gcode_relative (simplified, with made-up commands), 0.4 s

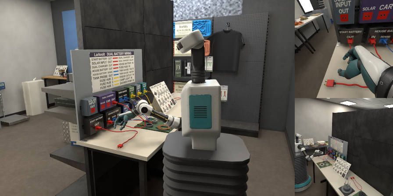R 517 -277 954, 28 60 -75, 91 -41 1, 24, tips 15 20 124, 15 74 125, 6 43 74, -10 40 66, -21 39 60. Base. Camera 17 1017 1453, 22 -95 -21, -98 -22 -2

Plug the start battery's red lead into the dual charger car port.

G91 G1 X-39.0 Y12.5 Z-14.8 A-2.0 B1.4 C10.4 S23.6
